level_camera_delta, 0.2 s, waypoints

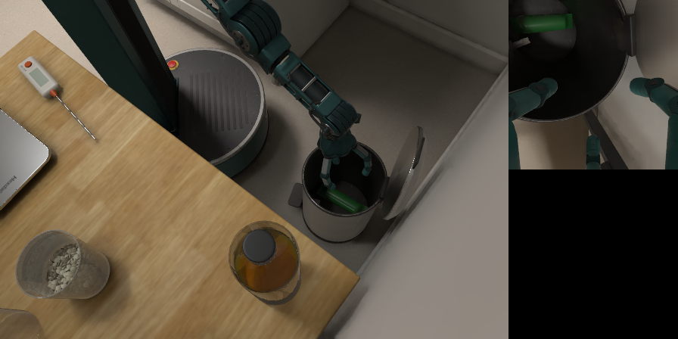R 128 980 414, 22 89 -39, 28 -44 -85, 93, tips 0 -55 153, 48 28 153, -47 27 152. Camera 1412, -11 91 40, 99 12 0

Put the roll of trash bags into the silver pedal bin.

done
